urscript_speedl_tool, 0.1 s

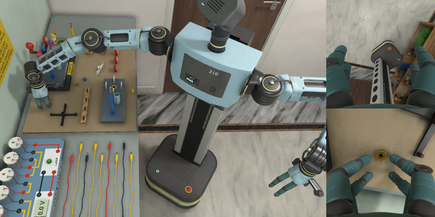R -499 1106 849, -2 100 -1, 33 0 -94, 31, tips 18 -24 131, 19 23 131, -19 23 131, -19 -23 131. L 558 945 399, 0 100 0, -95 0 -33, 112, tips 19 66 131, 19 -66 131, -19 -66 131, -19 66 131. Base. Camera 1139, 7 79 61, 100 -8 0

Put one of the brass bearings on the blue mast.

speedl(in_tool([0.002, 0.009, 0.037, 0.00, 0.00, 0.00]), a=5) # right
rq_move(185) # right
set_thumb([0.000, 0.000, 0.000]) # right
set_index([0.000, 0.000, 0.000]) # right
set_middle([0.000, 0.000, 0.000]) # right
set_ring([0.000, 0.000, 0.000]) # right
speedl(in_tool([0.000, 0.000, 0.000, 0.00, 0.00, 0.00]), a=5) # left
rq_move(0) # left
set_thumb([0.000, 0.000, 0.000]) # left
set_index([0.000, 0.000, 0.000]) # left
set_middle([0.000, 0.000, 0.000]) # left
set_ring([0.000, 0.000, 0.000]) # left
set_base([0.000, 0.000, 0.00])
